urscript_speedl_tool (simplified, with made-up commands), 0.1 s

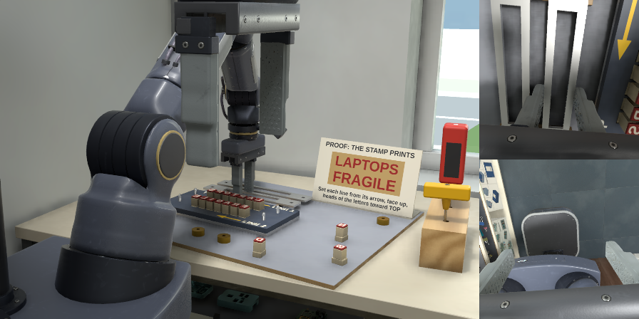R 2 89 449, 0 100 0, -43 0 -90, 110. L 11 397 1334, 0 100 0, -56 0 -83, 35. Base. Camera 427, 0 24 97, 100 -1 0

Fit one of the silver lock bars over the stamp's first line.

right: speedl(in_tool([0.000, 0.000, 0.000, 0.00, 0.00, 0.00]), a=5)
right: rq_move(0)
left: speedl(in_tool([0.005, 0.023, -0.128, 0.00, 0.00, 0.00]), a=5)
left: rq_move(195)
set_base([0.000, 0.000, 0.00])
